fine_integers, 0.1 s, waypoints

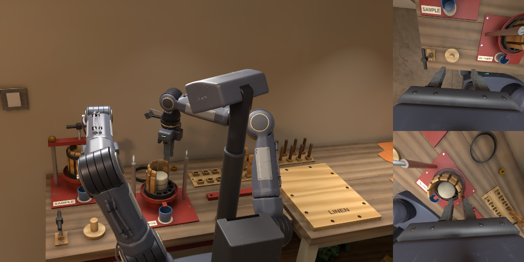R 452 30 200, 0 1 -100, 81 -59 0, 24. L 331 285 211, 0 0 -100, -1 -100 0, 62. Base. Camera -809 387 988, 83 -30 -46, -31 -95 7
45207,3026,20038,-27978,-14175,-38,2394,33123,28496,21144,31390,-161,-70,6170,0,0,0

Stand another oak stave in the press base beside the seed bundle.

48559,-2135,19764,-27027,-15998,-30,2395,33121,28497,21163,31412,-160,-54,6170,44,-7,7
